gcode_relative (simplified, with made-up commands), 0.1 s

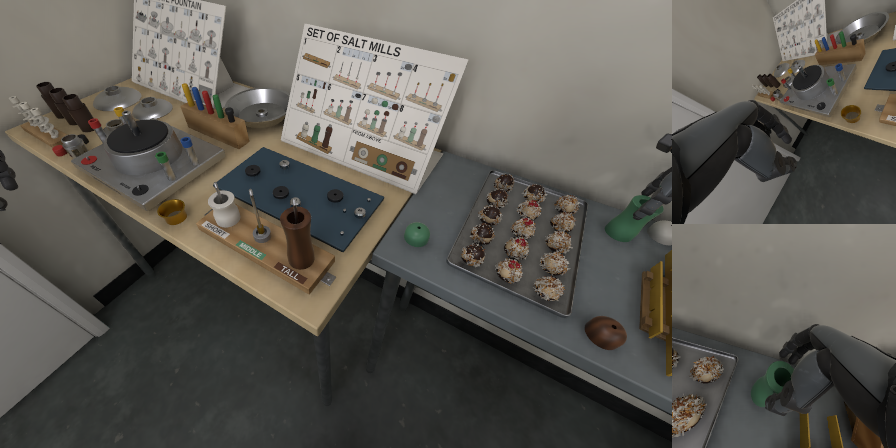R 574 -618 951, 11 8 -99, 66 -75 1, 63, tips 16 7 124, 27 86 125, 6 86 125, -13 40 66. L 441 452 1105, 1 2 -100, -88 -47 -2, 10, tips 16 -28 123, 25 -65 125, 6 -43 74, -13 -40 67. Base. Head 0 49. Camera 128 0 1394, 66 0 -75, 0 -100 0

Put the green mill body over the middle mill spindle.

T1 G91 G1 X0.0 Y0.0 Z-0.6 A0.0 B0.0 C0.0 S63.0
T2 G91 G1 X0.0 Y0.0 Z0.0 A0.0 B0.0 C0.0 S10.3
